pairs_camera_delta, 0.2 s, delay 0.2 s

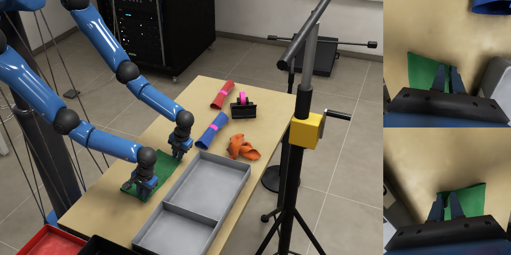R -193 264 1553, -15 71 69, -84 -46 29, 19. L -61 126 1723, -15 70 69, 84 46 -28, 16. Base. Camera 1165, -6 -80 -60

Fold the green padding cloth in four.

R: position x=+1 y=-19 z=-17 rotation rx=+0.0 ry=+0.8 rz=+0.6 grip=+3 | L: position x=+1 y=-18 z=-17 rotation rx=+0.0 ry=+0.4 rz=+0.3 grip=+5 | base forward=+0 left=+0 turn_left=+0.0
